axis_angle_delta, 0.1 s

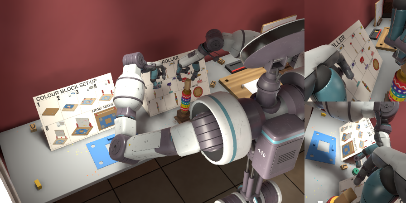R 575 -20 303, 1 1 -100, 38 93 1, 26, tips 17 25 153, 23 88 154, 9 54 93. L 659 78 236, -29 -30 -91, -72 70 0, 34, tips 24 -21 138, 23 -95 140, 9 -54 92. Base. Camera -612 716 1467, 65 -30 -70, -40 -92 2

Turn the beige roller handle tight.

right position: -1.2 0.9 0.0; rotation: 0.00 0.00 1.00 2.0; gripper: 2.7; thumb: 0.4 -0.1 0.1; index: 0.0 0.0 0.0; middle: 0.0 0.1 0.0
left position: 0.0 0.0 0.0; thumb: -0.1 0.0 0.0; index: 0.0 0.0 0.0; middle: 0.0 0.0 0.0
base: 0.0 0.0 0.0
